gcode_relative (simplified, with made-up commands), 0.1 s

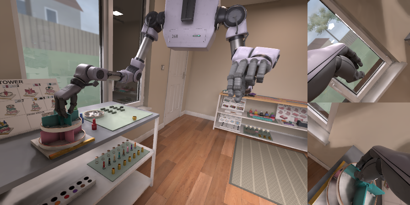R 539 -382 153, 6 -1 -100, 100 -5 6, 0, tips 15 40 124, 21 53 125, 5 52 125, -12 43 56, -28 40 51. L 505 257 336, 56 -10 -82, -73 42 -54, 15, tips 15 -32 125, 22 -62 125, 5 -62 126, -11 -40 66, -27 -38 59. Base. Camera 930 212 390, -89 -39 -24, -42 90 8

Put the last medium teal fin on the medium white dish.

T1 G91 G1 X-0.1 Y-0.3 Z-3.3
